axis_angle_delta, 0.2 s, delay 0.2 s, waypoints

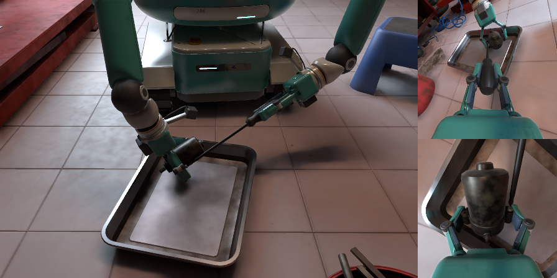R 549 -143 31, -13 37 -92, 94 34 0, 85. L 510 67 148, 31 -85 -42, -89 -11 -44, 22. Camera 1184 -122 566, -81 7 -58, 9 100 0

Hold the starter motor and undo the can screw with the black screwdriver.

right position: 0.0 0.0 0.2; rotation: -0.56 -0.62 0.55 0.4; gripper: 7.5
left position: -0.1 0.0 0.1; rotation: 0.31 -0.85 -0.42 51.7; gripper: 0.0
